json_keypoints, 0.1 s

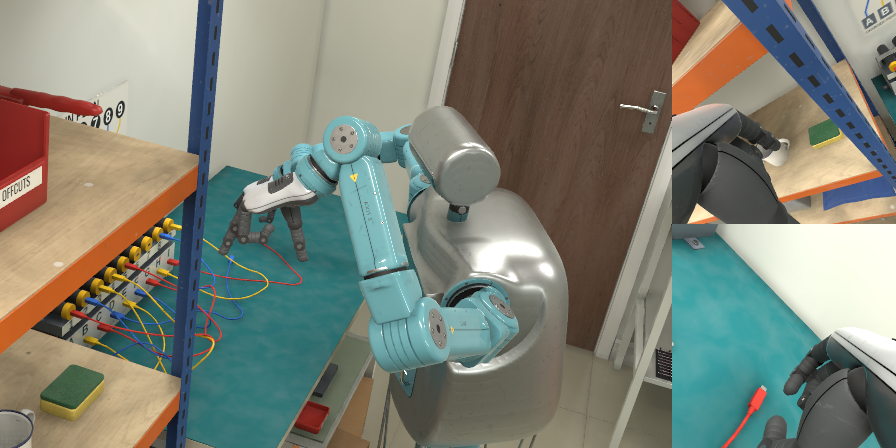R 437 -623 836, 0 -1 -100, 93 -37 1, 14, tips 17 27 106, 17 67 107, 6 44 75. L 475 300 1273, 0 0 -100, -100 0 0, 72, tips 15 12 123, 16 -105 124, 6 -44 74. Base. Camera 565 1471 1938, -14 -88 -46, -99 9 14
{"right": {"points": [437.2, -621.6, 956.5, 421.7, -616.9, 836.4, 453.1, -629.2, 836.6], "thumb": [17.1, 26.7, 106.3], "index": [17.4, 67.1, 107.4], "middle": [6.5, 43.9, 74.6]}, "left": {"points": [475.7, 300.2, 1392.6, 429.4, 300.0, 1272.7, 521.3, 299.9, 1272.4], "thumb": [15.2, 12.3, 123.0], "index": [15.5, -105.4, 123.8], "middle": [6.1, -43.8, 74.3]}, "base": [0.0, 0.0, 0.000]}

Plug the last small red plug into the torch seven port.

{"right": {"points": [440.6, -609.9, 955.9, 422.6, -622.0, 836.7, 456.3, -625.2, 836.7], "thumb": [17.0, 26.8, 106.3], "index": [17.3, 67.1, 107.3], "middle": [6.5, 43.9, 74.7]}, "left": {"points": [475.6, 300.4, 1392.5, 429.2, 300.2, 1272.7, 521.2, 300.1, 1272.4], "thumb": [15.2, 12.0, 123.1], "index": [15.9, -105.7, 124.2], "middle": [6.1, -43.8, 74.2]}, "base": [0.1, 0.1, 0.000]}
